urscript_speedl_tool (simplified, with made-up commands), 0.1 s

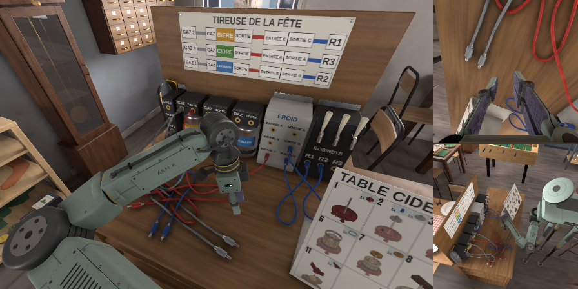R 56 468 312, 21 98 -7, 7 5 100, 30. Base. Camera 564, 0 63 78, 100 0 0

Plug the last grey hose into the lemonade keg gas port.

speedl(in_tool([0.071, -0.232, 0.034, 0.34, 0.15, 1.21]), a=5)
rq_move(191)
set_base([0.000, 0.000, 0.00])
